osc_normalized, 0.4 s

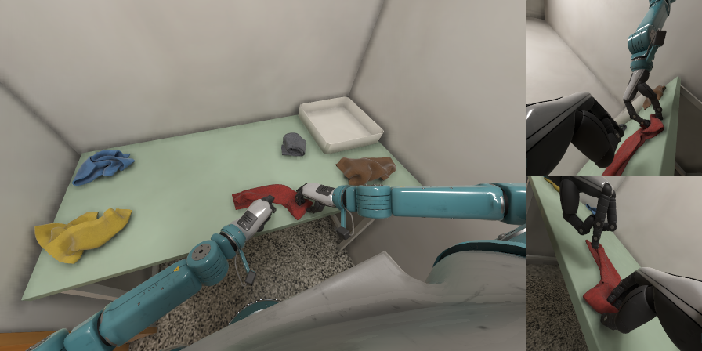R 363 -264 818, 16 7 -98, 90 40 17, 19, tips 15 30 124, 21 65 125, 4 62 126. L 366 -150 868, 35 -61 -71, -35 61 -71, 0, tips 21 -44 80, 18 -45 124, 6 -44 75. Base. Head -22 52. Camera 137 -28 1356, 57 -23 -79, -38 -93 0

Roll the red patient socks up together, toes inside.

[-0.002, 0.003, 0.004, 0.000, 0.000, 0.000, 1.00, 0.001, 0.029, 0.000, 0.000, -0.030, 0.001, 0.000, -0.040, 0.001, 0.000, 0.000, 0.000, 0.000, 0.000, 0.000, 1.00, 0.000, 0.000, 0.000, 0.000, 0.000, 0.000, 0.000, 0.000, 0.000, 0.000, 0.000, 0.000, 0.000, 0.000]
